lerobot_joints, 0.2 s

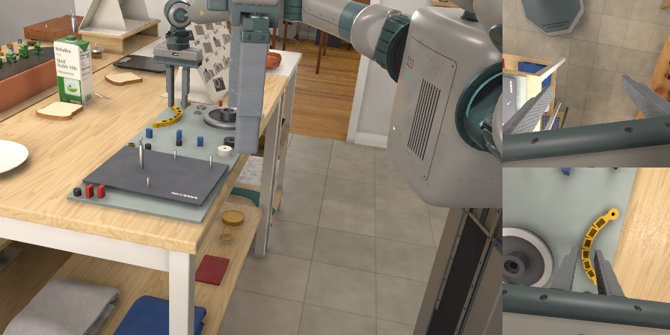R joints 99 73 -107 84 -87 82 -61, 565 -607 60, 0 0 -100, 95 -31 0, 30. L joints 132 48 -100 116 124 -98 68, 459 241 353, 0 0 -100, 0 100 0, 128. Torso joints 712. Base. Camera 514 784 565, -12 -88 -45, -99 9 7
{"right_j1.pos": 99.2, "right_j2.pos": 72.6, "right_j3.pos": -106.6, "right_j4.pos": 84.4, "right_j5.pos": -86.5, "right_j6.pos": 82.3, "right_j7.pos": -61.0, "right_grip.pos": 23, "left_j1.pos": 132.2, "left_j2.pos": 48.3, "left_j3.pos": -100.0, "left_j4.pos": 116.0, "left_j5.pos": 124.4, "left_j6.pos": -97.6, "left_j7.pos": 67.6, "left_grip.pos": 100, "t1.pos": 711.9, "forward.pos": 0.0, "left.pos": 0.0, "turn_left.pos": 0.0}

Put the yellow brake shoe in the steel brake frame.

{"right_j1.pos": 97.9, "right_j2.pos": 72.4, "right_j3.pos": -106.9, "right_j4.pos": 84.2, "right_j5.pos": -86.7, "right_j6.pos": 80.8, "right_j7.pos": -61.0, "right_grip.pos": 23, "left_j1.pos": 132.2, "left_j2.pos": 48.3, "left_j3.pos": -100.0, "left_j4.pos": 115.9, "left_j5.pos": 124.4, "left_j6.pos": -97.6, "left_j7.pos": 67.5, "left_grip.pos": 100, "t1.pos": 711.9, "forward.pos": 0.0, "left.pos": -0.1, "turn_left.pos": 0.0}
